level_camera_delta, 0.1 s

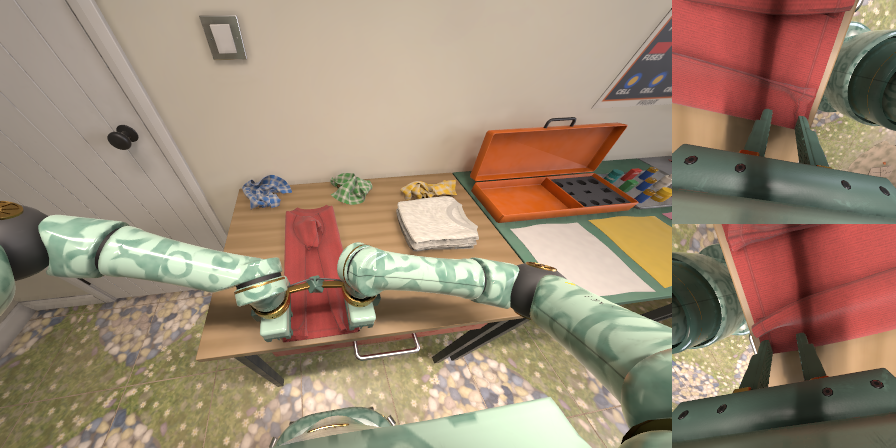R 38 538 195, -5 100 -1, -14 0 99, 32. L -112 536 176, 5 100 1, 14 1 -99, 30. Base. Head -8 48. Camera 1348, 0 74 67, 100 0 0

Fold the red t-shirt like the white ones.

R500506499500500499500 L499506498500500501500 B500500500
